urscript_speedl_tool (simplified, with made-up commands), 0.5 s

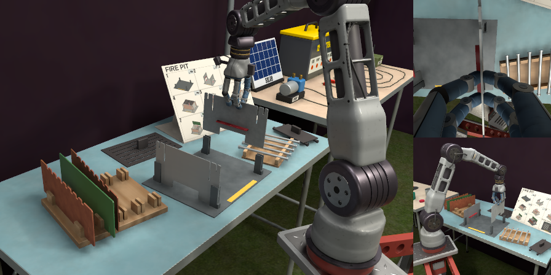R 119 458 1257, 0 100 0, 55 0 84, 0, tips 18 -6 145, 18 6 146, -18 6 146, -18 -6 146. Base. Camera 681, 3 42 91, 100 -6 0

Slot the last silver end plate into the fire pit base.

speedl(in_tool([-0.002, 0.007, 0.017, 0.00, 0.01, 0.05]), a=5)
rq_move(255)
set_thumb([0.000, 0.000, 0.000])
set_index([0.000, 0.000, 0.000])
set_middle([0.000, 0.000, 0.000])
set_ring([0.000, 0.000, 0.000])
set_base([0.000, 0.000, 0.000])
